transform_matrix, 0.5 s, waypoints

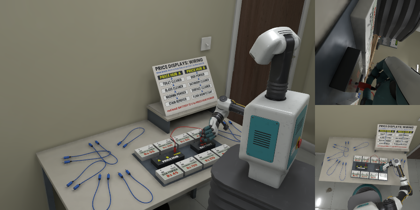R 406 -271 56, 56 68 -48, -76 65 4, 1, tips 17 35 106, 19 56 108, 7 45 62, -10 43 56, -22 42 51. Base. Camera -234 985 899, 54 -73 -42, -80 -60 2
matrix: -0.337 -0.755 0.562 0.406 -0.340 0.654 0.676 -0.271 -0.878 0.037 -0.477 0.056; gripper: 0.001; thumb: 0.017 0.035 0.106; index: 0.019 0.056 0.108; middle: 0.007 0.045 0.062; ring: -0.010 0.043 0.056; little: -0.022 0.042 0.051
base: 0.000 0.000 0.000

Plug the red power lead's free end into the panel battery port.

matrix: -0.343 -0.755 0.559 0.406 -0.342 0.655 0.674 -0.272 -0.875 0.040 -0.483 0.055; gripper: 0.000; thumb: 0.019 0.055 0.094; index: 0.023 0.038 0.094; middle: 0.007 0.045 0.063; ring: -0.010 0.043 0.057; little: -0.022 0.041 0.052
